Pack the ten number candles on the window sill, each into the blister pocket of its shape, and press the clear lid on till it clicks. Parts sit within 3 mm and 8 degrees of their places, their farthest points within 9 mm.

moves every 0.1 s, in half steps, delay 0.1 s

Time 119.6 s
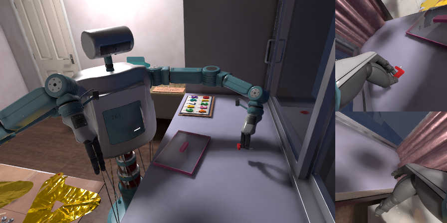C527 R442593365500600500556500417096t515488623i521606624m504606625e362576377 L578638428500600501547499588004t516464624i522445625m504445625e553583506

B500500540
B500500550
B500500558
B500500565
B500500571
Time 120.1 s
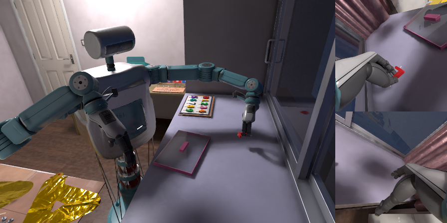C527 R466593371500600500571500430096t515488623i521606624m504606625e389576367 L587638459500600501530499595004t516464624i522445625m504445625e548583534

B500500574
B500500575
B500500574
B500500572
B500500568
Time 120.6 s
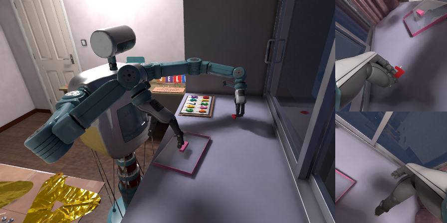C527 R496593387500600500587500450096t515488623i521606624m504606625e419576363 L591638503500600501504499600004t516464624i522445625m504445625e535583562

B500500562
B500500553
B500500544
B500500534
B500500522
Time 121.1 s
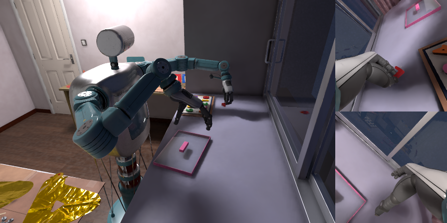C527 R518593406500600500596500471096t515488623i521606624m504606625e449576366 L585638540499600500482500598004t516464624i522445625m504445625e517583586

B500500510
hold
hold
hold
hold
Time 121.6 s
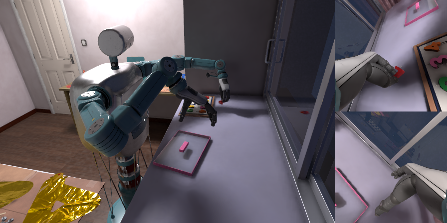C527 R522593410500600500597500475096t515488623i521606624m504606625e454576367 L583638547499600500478499598004t516464624i522445625m504445625e513583589

L496500502500496500500
L492500503500490500500
L486500506500482500500
L480500509500474500500
L475500509500468500500
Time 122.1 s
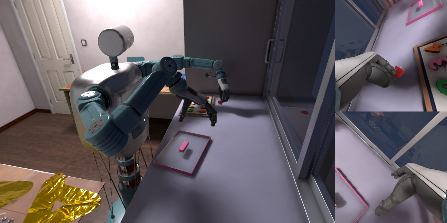C527 R522593410500600500597500475096t515488623i521606624m504606625e454576367 L581638548499600501471499596004t516464624i522445625m504445625e511583593

L471500511500464500500
L469500512500462500500
L469500512497462500500
L471500511497462500500
L469500509500462500500
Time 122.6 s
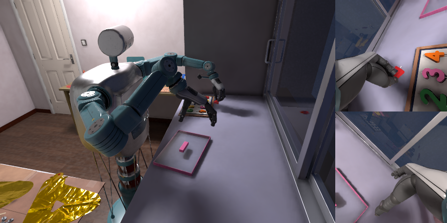C527 R522593410500600500597500475096t515488623i521606624m504606625e454576367 L573638551500600500439500579004t516464624i522445625m504445625e498581608

L469498509501460501500
L469500512499460501500
L469500512499460501500
L469500512500462500500
L471500511500462500500
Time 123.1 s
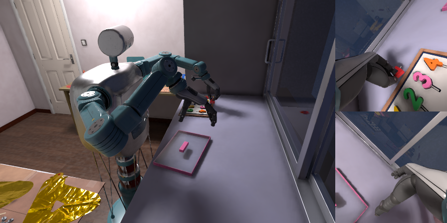C527 R522593410500600500597500475096t515488623i521606624m504606625e454576367 L565638554499600500416500555004t516464624i522445625m504445625e490580613

L471500511499460501500
L469500512499460501500
L469500512501460501500
L469500512501462501500
L471500511500462500500
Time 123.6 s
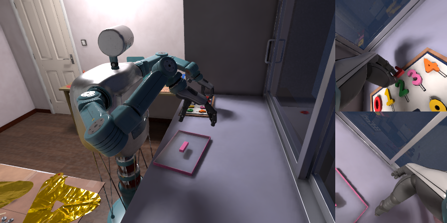C527 R522593410500600500597500475096t515488623i521606624m504606625e454576367 L557638557499600500402499522004t516464624i522445625m504445625e485581616

L471500511500460500500
L471500511500460500500
L471500511500462500500
L469502512499462501500
L469502512500462503500e508494497
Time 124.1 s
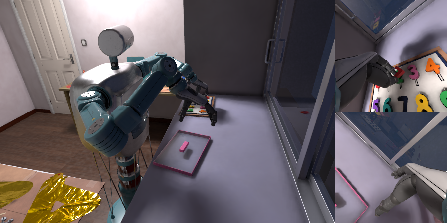C527 R522593410500600500597500475096t515488623i521606624m504606625e454576367 L549638560500600499401500486004t516464624i522445625m504445625e483582617

L471500511501462501500e513490495
L471498511500462500500
L469500512500460500500
L469502512501460501500
L469502509501462501500
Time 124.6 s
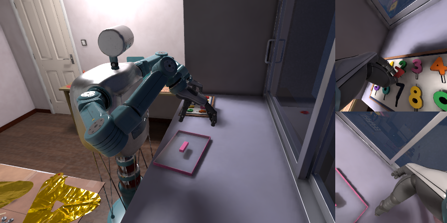C527 R522593410500600500597500475096t515488623i521606624m504606625e454576367 L541638563500600499413499451004t516464624i522445625m504445625e485581616

L472502509500464500500t500487496m501504499
L472504509500464500500
L478516509500470500500
L483528506501478501500
L490532505501488501500
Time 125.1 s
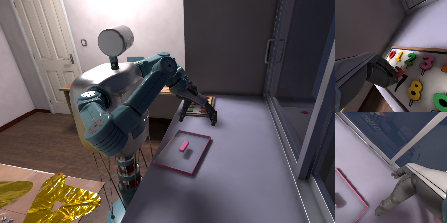C527 R522593410500600500597500475096t515488623i521606624m504606625e454576367 L533640566500600499433500426004t515463624i522445625m505444626e488581614

L496528502
L499516501500498500500
L500506500
hold
hold
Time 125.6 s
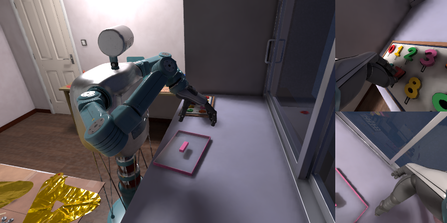C527 R522593410500600500597500475096t515488623i521606624m504606625e454576367 L532645567500600500438500422004t515463624i522445625m505444626e490582613

hold
Lt502488496
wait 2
L499502499500496500500
L499506499500492500500
L500510497500492500500
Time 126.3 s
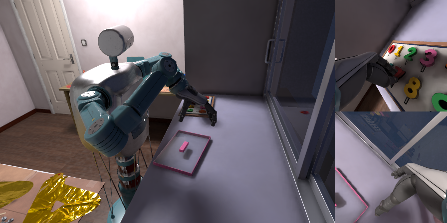C527 R522593410500600500597500475096t515488623i521606624m504606625e454576367 L532645566500600500439500421004t516463624i522445625m505444626e490582613

L501510499
L500506500
hold
hold
hold
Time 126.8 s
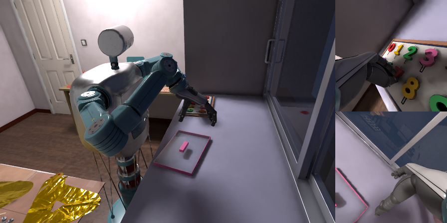C527 R522593410500600500597500475096t515488623i521606624m504606625e454576367 L532647566500600500442500419004t516463624i522445625m505444626e492583612

hold
L500502500t501494498i499504499m500503499
L500504500t499500500i500501500m500501500
Lt500501500i500499500m500499500
L500502500t500501500i500498500m500497500
Lt500502500i500498500m500496500
L500498500t500503500i500497500m500496501
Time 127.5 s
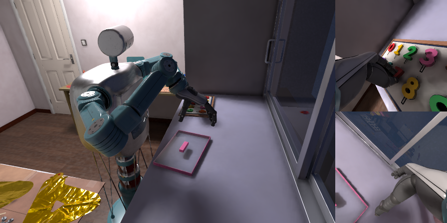C527 R522593410500600500597500475096t515488623i521606624m504606625e454576367 L532647566500600500442500419007t516465625i522443626m505444626e492583612

L500486500t500505500i500496500m500495501
L500474497500502500500t500503500m500495500
L502462480500506500500t500501500m500498499
L503458459500512500500t500501500i500498500m500499499e528478479
L507470429500520500500t500506500i500493500m500494500
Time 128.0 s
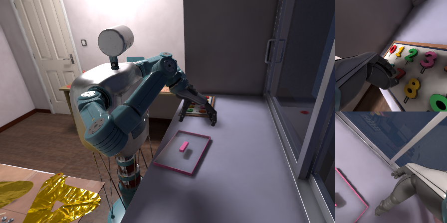C527 R522593410500600500597500475096t515488623i521606624m504606625e454576367 L532642565500600499440500420016t516469625i522438626m505437626e492582612

L509486406500526500500t500507500i500493500m500493500
L509496395500530500500
L506500392499530501500
L503500392499530501500e561490418
L500500392500532500500e554488419
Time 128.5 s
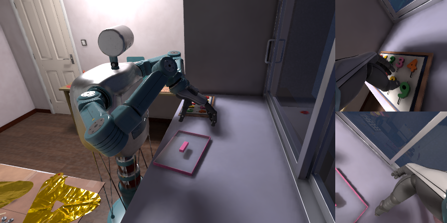C527 R522593410500600500597500475096t515488623i521606624m504606625e454576367 L534638541500600500423500436029t515475625i522431626m505431626e509578596

L497500393499534499500e546492414
L494500393499534499500
L493500394499532501500
L490500394499534501500
L486500393499534499500e520496415
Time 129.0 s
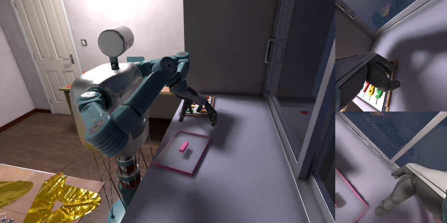C527 R522593410500600500597500475096t515488623i521606624m504606625e454576367 L533638511500600500407500462030t515476625i522431626m505431626e521576573

L483500393499534499500e515494415
L480500396500536500500e509496421
L477500396499536501500e505502425
L473500397497536500500e499500422
L470500398499536499500
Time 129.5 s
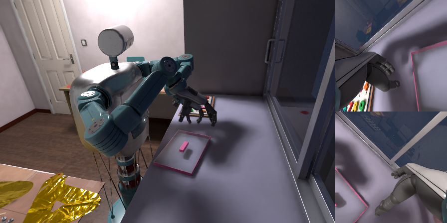C527 R522593410500600500597500475096t515488623i521606624m504606625e454576367 L527638483499600500400499494030t515476625i522431626m505431626e524576550

L466498399499536499500
L462500401499536501500
L459500406499536501500e486500434
L461502413499534499500e483498437
L464504427499528499500
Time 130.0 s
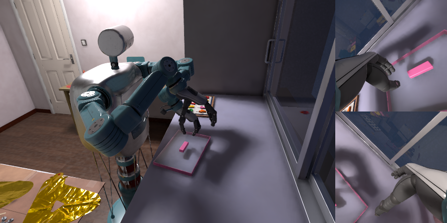C527 R522593410500600500597500475096t515488623i521606624m504606625e454576367 L518638456499600500404499527030t515476625i522431626m505431626e522577530

L470508444499522501500e489522465
L481512465499514501500e494530480
L490516482499508499500e495530487
L496510493e500524500
L499504499e502520504
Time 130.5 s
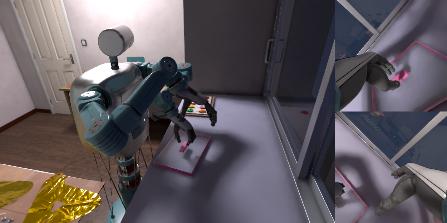C527 R522593410500600500597500475096t515488623i521606624m504606625e454576367 L511641443499600500410499544030t515476625i522431626m505431626e519581520

Le502518504
hold
Le500518503
hold
hold
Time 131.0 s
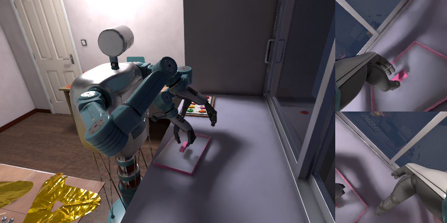C527 R522593410500600500597500475096t515488623i521606624m504606625e454576367 L511641443500600500410500544030t515476625i522431626m505431626e519586521

hold
L501514501e499530504
L503526500t500496500i499504500m499503500e496546504
L501526499t500494500i499506500m499506500e496536502
L500518500i500506500
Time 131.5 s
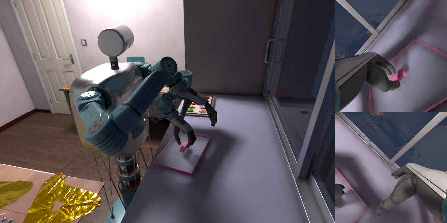C527 R522593410500600500597500475096t515488623i521606624m504606625e454576367 L511644443500600500410500544029t515475625i521432626m504431626e518592522

Lt500495500i500506500m500506500
Lt499500500i500501500m500506500
L500502500t500495499i500505499m500502499
Lt501482494i499511496m501505497
Lt503471489i499518493m501507496
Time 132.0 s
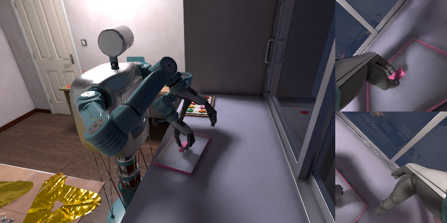C527 R522593410500600500597500475096t515488623i521606624m504606625e454576367 L511646443500600500410500544019t515472625i521438626m504438626e518594522

Lt503469487i499519492m501509496
Lt503469487i499520492m500510496
hold
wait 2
L500488500
L500472503
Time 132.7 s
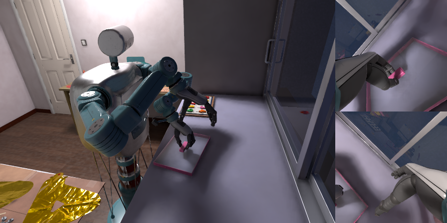C527 R522593410500600500597500475096t515488623i521606624m504606625e454576367 L511646443500600500410500544016t515469624i520438625m504438625e518594522

L505454513
L512444528
L524456559
L532474585501498501500e525482584
L537490601501496501500e521488600
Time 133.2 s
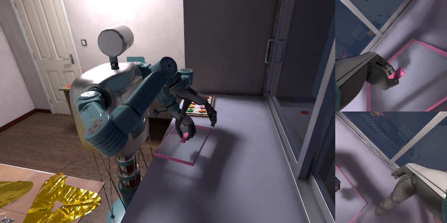C527 R522593410500600500597500475096t515488623i521606624m504606625e454576367 L514635449500600500410500544016t515469624i520438625m504438625e521589528

L537498604e513496609
L535500602500496500500e504498612
L534500604e494500610
L534500604501496501500e488494615
L531500604501496501500
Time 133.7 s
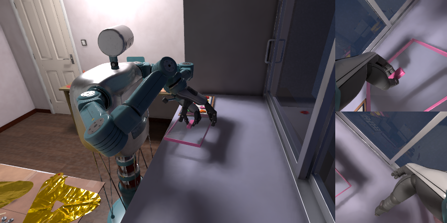C527 R522593410500600500597500475096t515488623i521606624m504606625e454576367 L524634477500600499409500542016t515469624i520438625m504438625e524588558

L531500604501496499500
L528500604501496499500
L527500605500496500500
L527500605501494501500
L525500607501494501500e428488597
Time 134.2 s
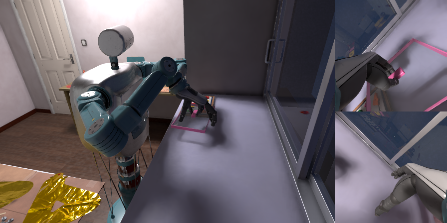C527 R522593410500600500597500475096t515488623i521606624m504606625e454576367 L532634505500600499408500538016t515469624i520438625m504438625e514587588

L524500605500494500500e420482590
L523500607500494500500
L520500607501494501500
L520500607501494499500
L517500607501494499500
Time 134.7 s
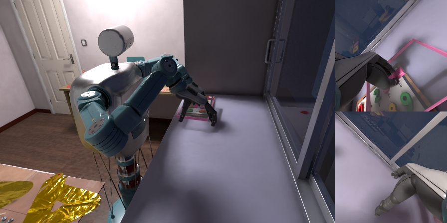C527 R522593410500600500597500475096t515488623i521606624m504606625e454576367 L539634536499600500406499533016t515469624i520438625m504438625e487584615

L516502606500492500500
L513504597500492500500
L509514578
L507524554501496501500
L504526528
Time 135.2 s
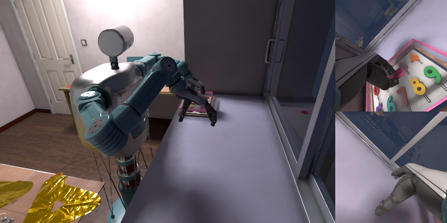C527 R522593410500600500597500475096t515488623i521606624m504606625e454576367 L542636560500600500404500528016t515469624i520438625m504438625e471582622

L502524510
L500514500
hold
hold
hold
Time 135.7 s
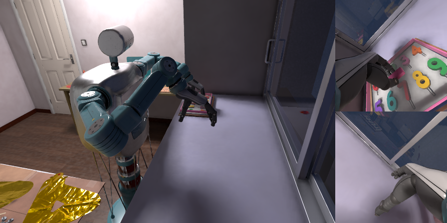C527 R522593410500600500597500475096t515488623i521606624m504606625e454576367 L542640563499600500404499527016t515469624i520438625m504438625e469582623

hold
L500500500
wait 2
L500504500497502497500
L499508499496502496500
L497508500
L500504500499500499500
hold
